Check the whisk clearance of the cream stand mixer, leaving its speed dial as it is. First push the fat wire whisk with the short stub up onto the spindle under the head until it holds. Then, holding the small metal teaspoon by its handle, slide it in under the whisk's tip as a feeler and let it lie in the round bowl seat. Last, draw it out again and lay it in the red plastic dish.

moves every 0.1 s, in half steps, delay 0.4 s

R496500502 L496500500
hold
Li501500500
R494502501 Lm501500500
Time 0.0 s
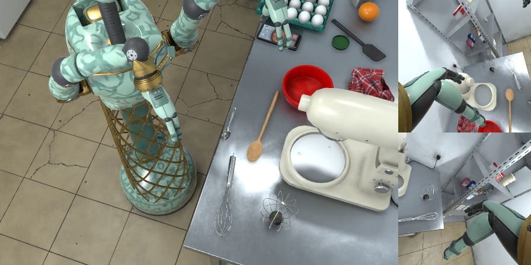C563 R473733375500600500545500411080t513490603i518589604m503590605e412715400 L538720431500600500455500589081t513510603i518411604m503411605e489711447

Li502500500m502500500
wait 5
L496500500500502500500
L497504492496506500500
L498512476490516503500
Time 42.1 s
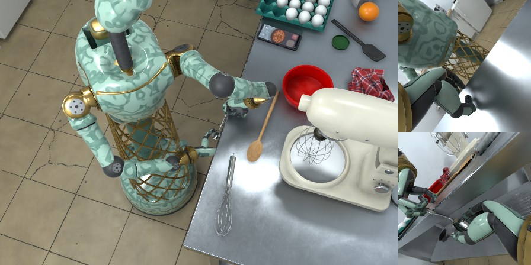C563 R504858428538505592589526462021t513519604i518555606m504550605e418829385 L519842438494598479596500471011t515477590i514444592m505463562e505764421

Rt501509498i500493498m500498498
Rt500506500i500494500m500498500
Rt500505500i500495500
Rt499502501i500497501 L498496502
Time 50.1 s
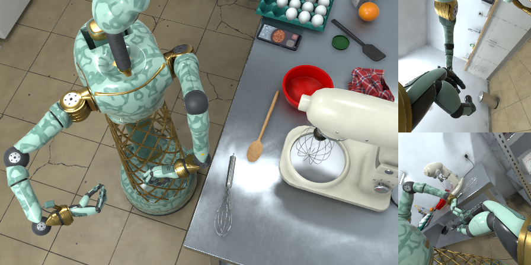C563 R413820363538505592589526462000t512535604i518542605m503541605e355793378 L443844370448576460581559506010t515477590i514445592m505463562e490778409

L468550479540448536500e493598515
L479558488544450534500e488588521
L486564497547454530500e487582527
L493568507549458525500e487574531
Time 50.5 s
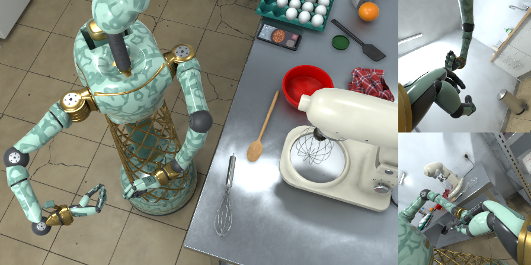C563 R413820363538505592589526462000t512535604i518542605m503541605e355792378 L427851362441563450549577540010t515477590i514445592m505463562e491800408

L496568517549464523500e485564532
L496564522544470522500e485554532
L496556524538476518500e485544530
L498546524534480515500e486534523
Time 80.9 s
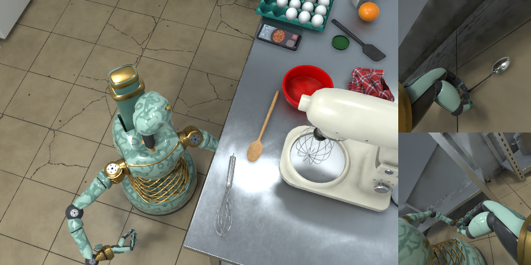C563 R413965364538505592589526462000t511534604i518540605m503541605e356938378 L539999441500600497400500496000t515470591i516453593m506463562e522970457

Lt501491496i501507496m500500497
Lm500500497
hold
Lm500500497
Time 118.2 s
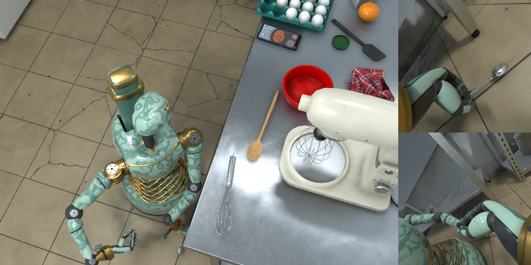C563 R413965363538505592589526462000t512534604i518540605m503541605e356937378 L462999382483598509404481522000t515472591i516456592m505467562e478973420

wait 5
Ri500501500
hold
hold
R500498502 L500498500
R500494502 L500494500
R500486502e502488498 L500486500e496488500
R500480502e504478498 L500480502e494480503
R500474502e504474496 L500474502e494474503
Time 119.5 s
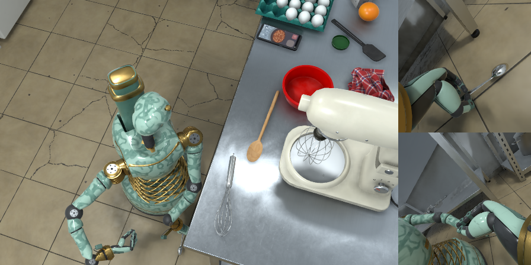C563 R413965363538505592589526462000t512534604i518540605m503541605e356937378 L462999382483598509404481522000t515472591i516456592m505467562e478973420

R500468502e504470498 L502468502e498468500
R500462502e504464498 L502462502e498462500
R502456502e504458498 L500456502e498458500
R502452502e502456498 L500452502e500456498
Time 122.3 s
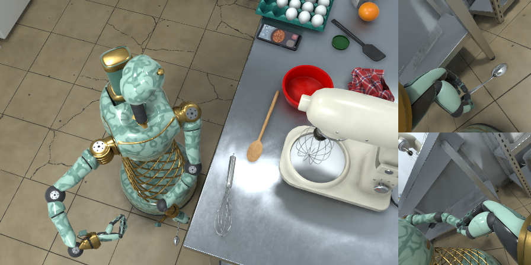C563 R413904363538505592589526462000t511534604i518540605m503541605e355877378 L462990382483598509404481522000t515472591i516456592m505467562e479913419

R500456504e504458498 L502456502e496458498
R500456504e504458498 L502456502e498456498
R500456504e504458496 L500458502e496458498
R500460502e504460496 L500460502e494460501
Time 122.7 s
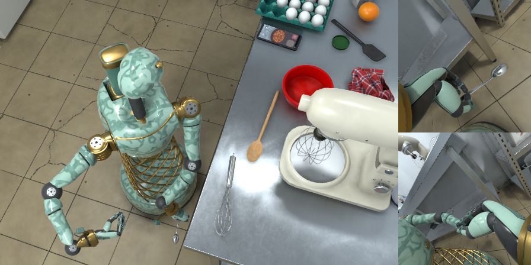C563 R413895363538505592589526462000t511534604i518540605m503541605e355867378 L461980382482598509404481522000t515472591i516456592m505467562e479903419

R500460502e506462495 L500458502e494460501
R502456504e504460496 L500456502e496458500
R502456504e504458498 L500456504e496458498
R500456504e504458496 L500456504e496456498
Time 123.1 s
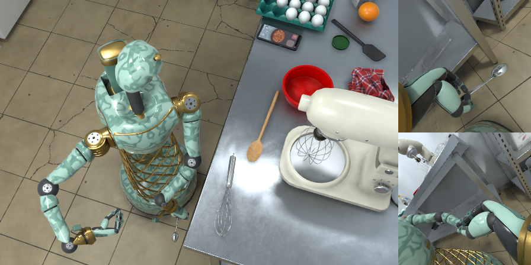C563 R413885363538505592589526462000t511534604i518540605m503541605e355858378 L462971382483598509404481522000t515472591i516456592m505467562e479894419

R500456502e504458496 L502456502e496456498
R500458502e506460495 L502458502e494458501
R500464504e508460495 L500464502e488460501
R500472504e507464493 L500470502e484464502
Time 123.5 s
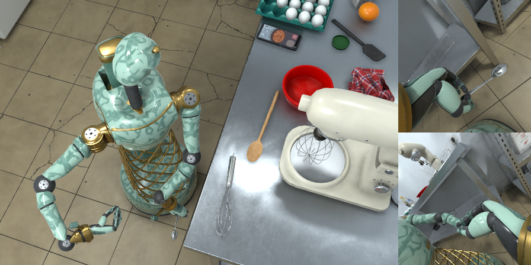C563 R413876363538505592589526462000t511534604i518540605m503541605e355849378 L461962382483598509404481522000t515472591i516456592m505467562e479885419

R500478504e506474495 L500476502e490474501
R502484504e506484495 L500482502e496484500
R502488504 L500490502e496492498
hold
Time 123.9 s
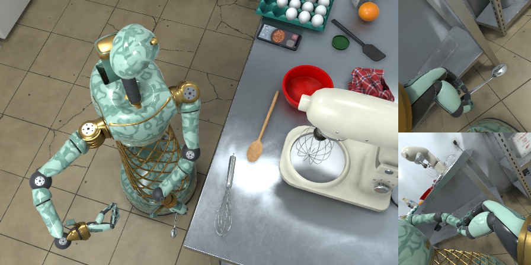C563 R413868363538505592589526462000t511534604i518540605m503541605e356840378 L461953382482598509404481522000t515472591i516456592m505467562e478876420

Rt501503499
R500498502
L502496504
hold
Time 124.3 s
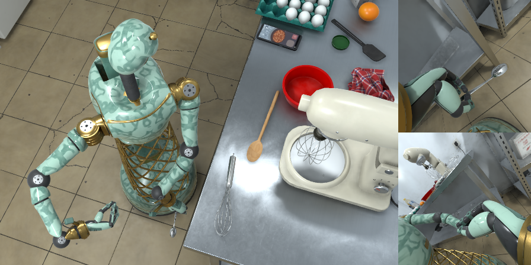C563 R413865363538505592589526462000t511534604i518540605m503541605e356837378 L461951382483598509404481522000t515472591i516456592m505467562e477874420

hold
R500492504e504496498 L500492502e492494499
R500484504e504488498 L500484502e492484499
R500476504i500501500e504478496 L500476502e494476501
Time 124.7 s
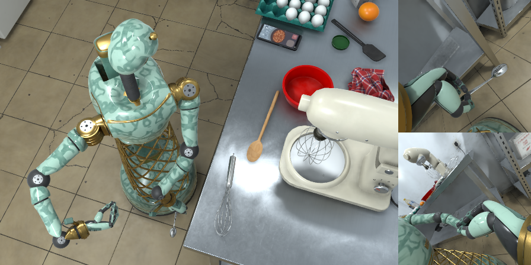C563 R413865363538505592589526462000t511534604i518540605m503541605e356837378 L462950382482598509404481522000t515472591i516456592m505467562e478874420

R502468504e506470495 L502468504e496470500
R502462504e506462495 L502462504e496462500
R500454504e504458496 L500454504e498456498
R500448504e502456498 L500448502e502454496
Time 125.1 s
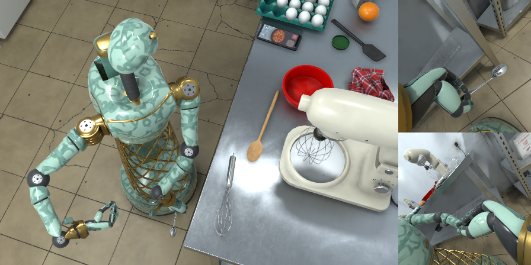C563 R413863363538505592589526462000t511534604i518541605m503541605e356835378 L461948382483598509404481522000t515472591i516456592m505467562e478871420

R500448504e502458498 L502448502e504456496
R500454502e504460498 L500454504e500458498
R500456504e504460496 L500456504e496458498
R500456504e504460496 L500456504e494458499
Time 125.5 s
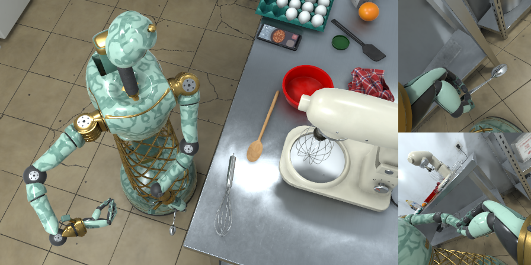C563 R413854363538505592589526462000t511534604i518540605m503541605e355825378 L461939382483598509404481522000t515472591i516456592m505467562e479862420

R500456504e506458495 L500456504e494458499
R502456504e506458495 L500456504e494458499
R502456504e506458495 L502456502e496458498
R500458504e506460495 L502458502e494458499
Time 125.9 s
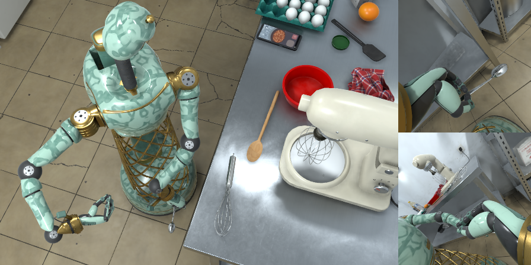C563 R413844363538505592589526462000t511534604i518540605m503541605e355816378 L462929382483598509404481522000t515472591i516456592m505467562e479852419

R500458504e506460495 L500456504e494458499
R500460504e506460495 L500458504e492458501
R500456504e506458495 L500456504e494458499
R502458504e506460495 L500458504e494458499
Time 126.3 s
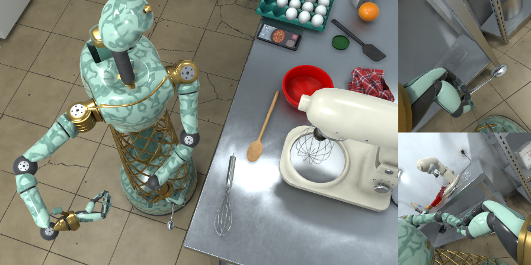C563 R413834363538505592589526462000t511534604i518540605m503541605e355807378 L462920382483598509404481522000t515472591i516456592m505467562e479843419

R502456504e506460495 L502456502e494458499
R500454504e506458495 L502454502e496456498
R500454504e506458495 L502454504e496456498
R500456504e506458495 L500456504e494456499
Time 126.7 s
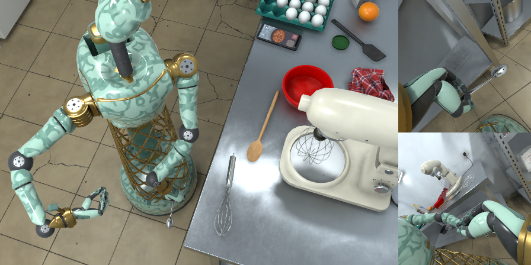C563 R413825363538505592589526462000t511534604i518540605m503541605e355797378 L461910382483598509404481522000t515472591i516456592m505467562e479833419

R500458504e506458495 L500456504e494458499
R500458504e506460495 L500458504e494458499
R502458504e506460495 L502460504e492458499
R502458504e506458495 L502458504e492458499
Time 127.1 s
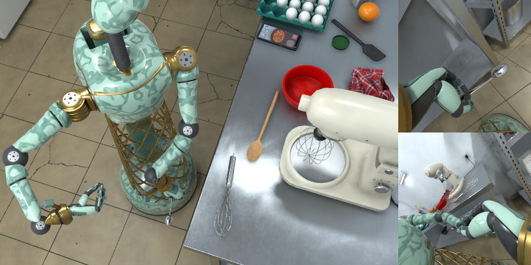C563 R413815363538505592589526462000t511534604i518540605m503541605e355788378 L462901382483598509404481522000t515472591i516456592m505467562e479824419

R500456504e506458495 L500454504e494456499
R501456506e506458495 L500454504e494456499
R501456506e506458495 L500454504e494456499
R502456504e506458495 L500456504e492458499
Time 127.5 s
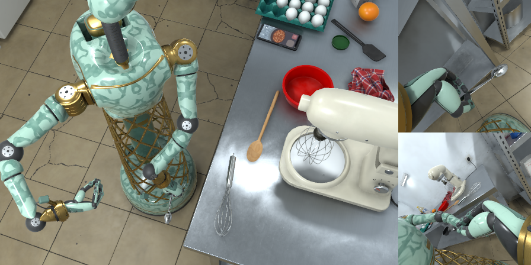C563 R413806363538505592589526462000t511534604i518540605m503541605e355779378 L462892382483598509404481522000t515472591i516456592m505467562e479815419

R502460504e507460493 L502460504e490460501
R500468504e509462493 L502468504e484462502
R500476504e507472493 L502476504e486470499
R500484504e508484495 L500484502e490482499
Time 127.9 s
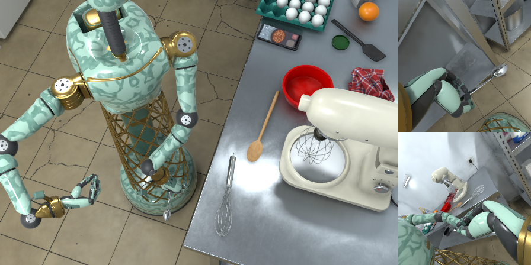C563 R413797363538505592589526462000t511534604i518541605m503541605e355769378 L461882382483598509404481522000t515472591i516456592m505467562e479805420

L500492502
hold
L502496504
hold
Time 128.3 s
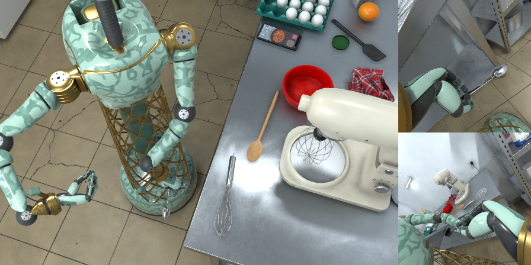C563 R413791363538505592589526462000t511534604i518541605m503541605e356763378 L462876382483598509404481522000t515472591i516456592m505467562e478799420

hold
L503490506
L505480506
R503498506t501503499 L507468505
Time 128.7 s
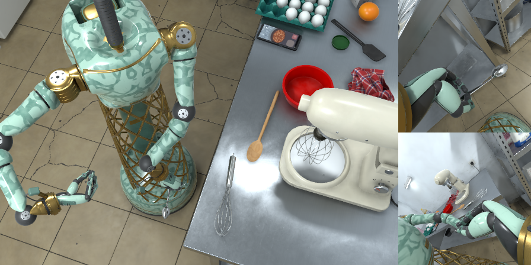C563 R413790363538505592589526462000t511534604i518541605m503541605e356763378 L461876382482598509404481522000t515472591i516456592m505467562e478799420

L507458507500498500500
L509444509
L511432509500498498500
L511422511500496498500
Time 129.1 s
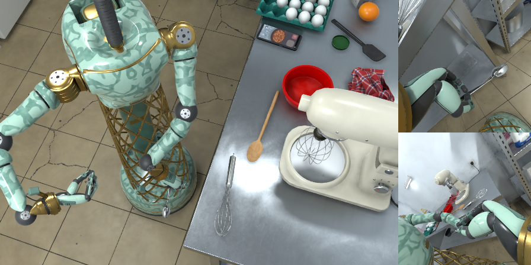C563 R413790363538505592589526462000t512534604i518541605m503541605e356763378 L462873382483598509404481522000t515472591i516456592m505467562e482797419

Rt501503499 L513414511500496498500
Ri500500499 L515412513500494498500
L515412515500494498500e530444483
L516412517500492498500e528426479
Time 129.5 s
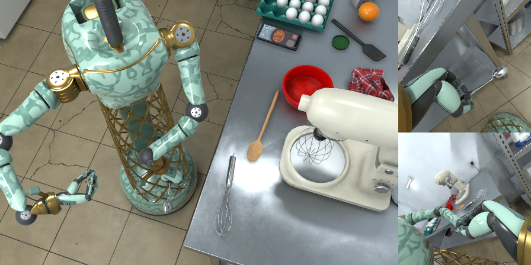C563 R413790363538505592589526462000t512534604i518541605m503541605e355763378 L464860383483598508404482521000t515472591i516456592m505467562e491792417

L518412518500492498500e524416482
L520414520500490498500e519410486
L522416522498488496500e515406492
Re506506495 L526422524498488496500e516412502
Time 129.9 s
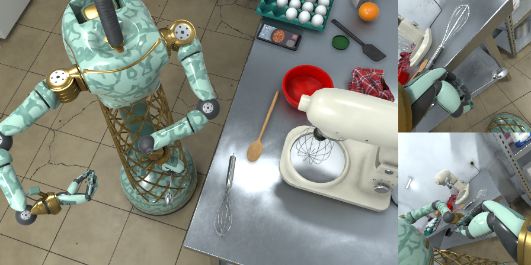C563 R413790363538505592589526462000t512534604i518540605m503541605e355763378 L467840386484598506403483517000t515472591i516456592m505467562e499779414

L531430525500486496500e515420511
L537442529498484496500e516426519
L543456530497482494500e518434524
L551470531497480494500e519444528
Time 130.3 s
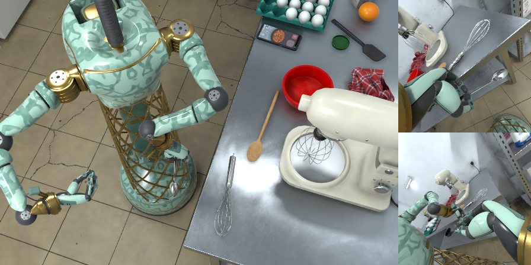C563 R413790363538505592589526462000t512534604i518540605m503541605e355763378 L472822389486599503402486510000t515472591i516456592m505467562e504760413

L557480533495478492500e521452532
Rt500503499 L564490536495476492500e528470535
L568498538495474492500
L568500538495474492500
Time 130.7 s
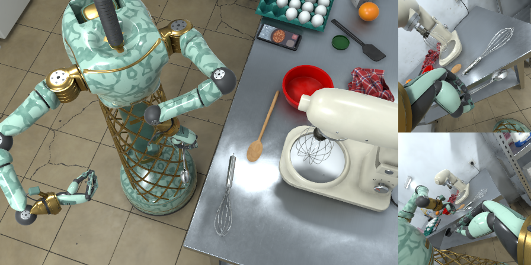C563 R413790363538505592589526462000t512534604i518540605m503541605e355763378 L481810395489599499401489498000t515472591i516456592m505467562e509745418

L568500538495476492500
L568500536495476492500
L566502536495476490500
L566506536495476490500
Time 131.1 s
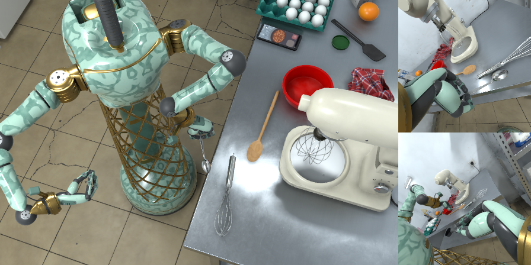C563 R413790363538505592589526462000t511534604i518540605m503541605e355763378 L495809402495600493402493481000t515472591i516456592m505467562e517741428

L564508534495478492500
L562510534495480492500
L557514533495482492500e524522544
L555520531497484494500
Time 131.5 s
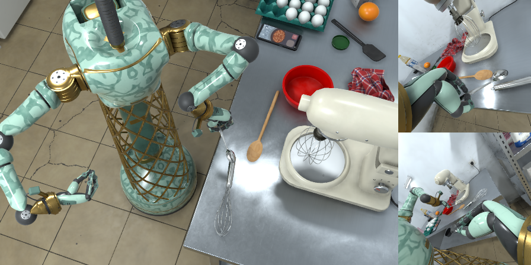C563 R413790363538505592589526462000t511534604i518540605m503541605e355763378 L510809409502599489407497463000t515472591i516456592m505467562e525741438

L553524531497484494500
L553524531495484494500
L551524529495486494500
L545522528497488494500
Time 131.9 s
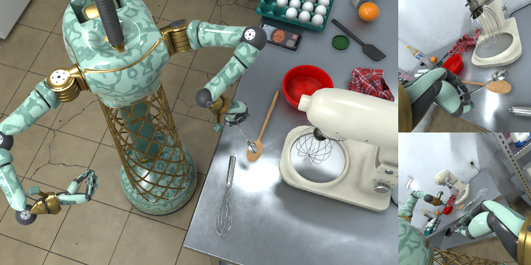C563 R413790363538505592589526462000t511534604i518540605m503541605e355763378 L521811415507599486413500452000t515472591i516456592m505467562e529744447

L541520526497488494500
L534516521498490496500
L526512516498492496500
L517508512
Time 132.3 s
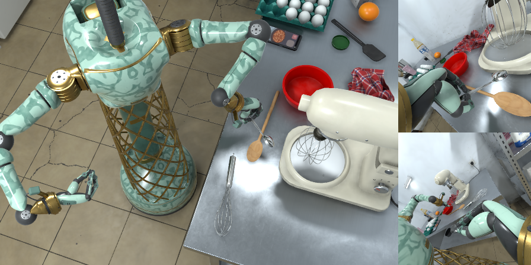C563 R413790363538505592589526462000t511534604i518540605m503541605e355763378 L534817421512598485419501441000t515472591i516456592m505467562e533749457

L511506509500496498500
hold
hold
hold
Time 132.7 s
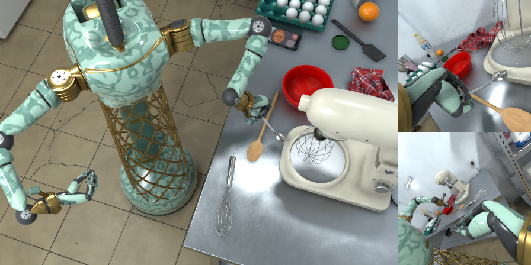C563 R413790363538505592589526462000t511534604i518540605m503541605e355763378 L542820425516597484424502435000t515472591i516456592m505467562e533751461

hold
hold
Rt501503499 L498500504
hold
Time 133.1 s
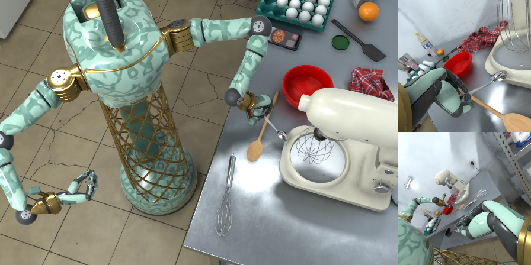C563 R413790363538505592589526462000t511534604i518541605m503541605e355763378 L543821426517597485425503434000t515472591i516456592m505467562e533752461

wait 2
L500496502
L500492502
L502488500
L506486497502500500500
L509486493
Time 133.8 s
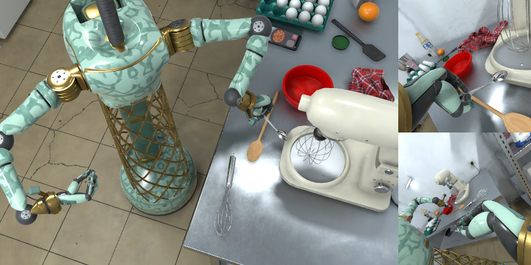C563 R413790363538505592589526462000t511534604i518541605m503541605e355763378 L542821426517597485425503434000t515472591i516456592m505467562e533752461

L513490489
Rt501503499 L519496484502500500500
L524502482
L526508481
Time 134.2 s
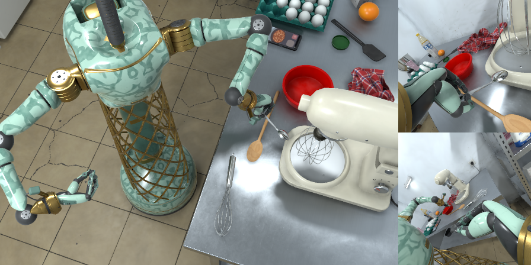C563 R413790363538505592589526462000t511534604i518541605m503541605e355763378 L543818425517598486425503434000t515472591i516456592m505467562e533750461

L524510482500500500500
L524512482500500502500
L523514484502500502500
L521514484
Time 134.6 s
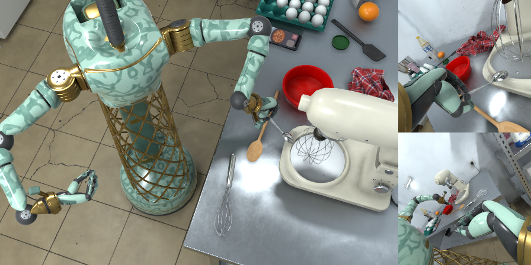C563 R413790363538505592589526462000t512534604i518541605m503541605e355763378 L548818421516598487425504434000t515472591i516456592m505467562e533750458

L519512484502500502500
L517512486
L517514488502500502500
L515516490502500504500
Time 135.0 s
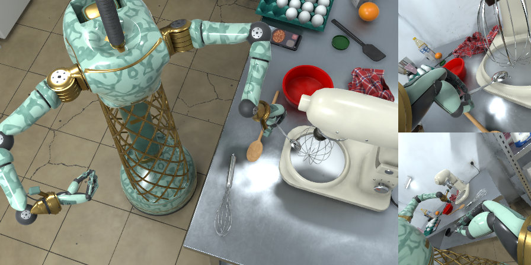C563 R413790363538505592589526462000t512534603i518541605m503541605e355763378 L553821416515598489425504434000t515472591i516456592m505467562e532751452

L513516491502500504500
Rt501504499 L511514493504502504500
L509514493505502506500
L508514495505500506500
